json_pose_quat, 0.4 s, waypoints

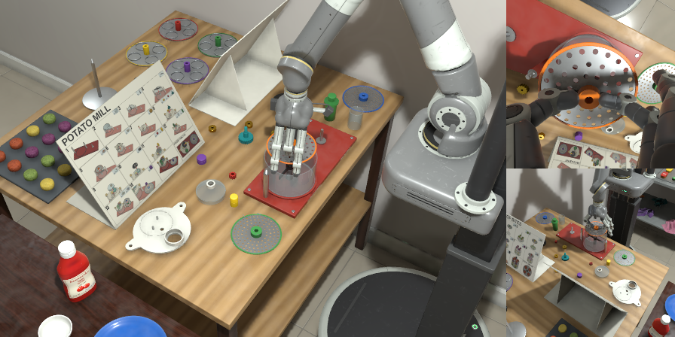R 452 72 158, 0 2 -100, -35 94 2, 25, tips 0 -27 158, 30 95 176, 0 21 160, -30 100 175. Camera -149 1188 1373, 38 -58 -72, -84 -55 0
{"arm": {"position": [0.452, 0.072, 0.158], "rotation": [0.001, -0.178, 0.984, 0.010], "gripper": 0.025, "thumb": [0.000, -0.027, 0.158], "index": [0.030, 0.095, 0.176], "middle": [0.000, 0.021, 0.160], "ring": [-0.030, 0.100, 0.175]}}

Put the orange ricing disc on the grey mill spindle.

{"arm": {"position": [0.453, 0.072, 0.142], "rotation": [0.000, -0.176, 0.984, 0.014], "gripper": 0.010, "thumb": [0.000, -0.022, 0.156], "middle": [0.000, 0.014, 0.156], "ring": [-0.030, 0.101, 0.174]}}
